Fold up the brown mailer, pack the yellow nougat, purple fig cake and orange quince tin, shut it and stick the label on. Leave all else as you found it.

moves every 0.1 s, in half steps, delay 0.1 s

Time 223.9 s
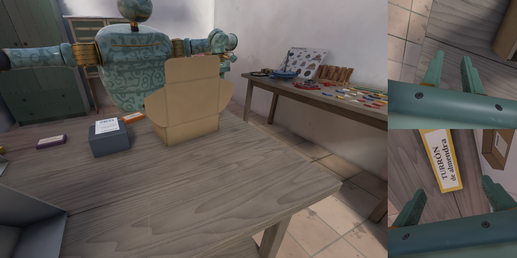C529 R307567358501600500534500406087e306522429 L531564458505600493414500448028e553514530

R496498499499500502500
hold
hold
hold
hold
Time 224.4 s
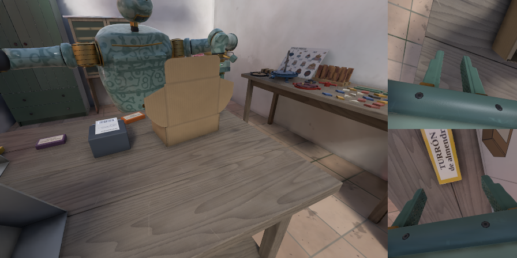C529 R304567357500600500534500406087e306522428 L531564458505600493414500448028e553514530

L500498503
L499496504
hold
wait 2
R517524514
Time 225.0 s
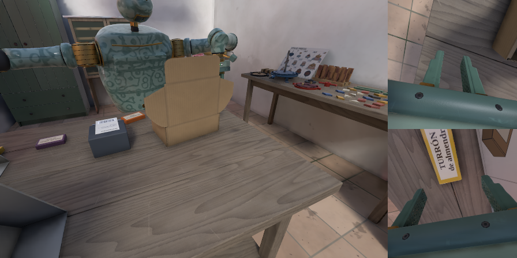C529 R304567357500600500534500406087e306522429 L531564458505600493414500449028e553514530

R535550527
R538564532e484514530
R535566530501498498500
R522570520
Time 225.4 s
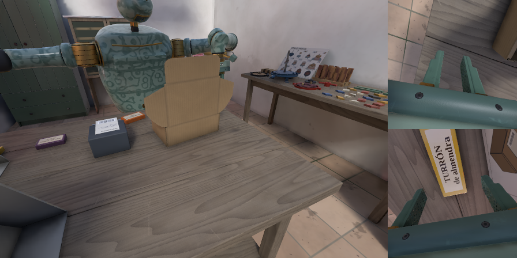C529 R311577362500600500534500406087e303524434 L531564458505600493414500448028e553514530

R510572510500498500494
R502556504
R500536503500500500494
R500516503
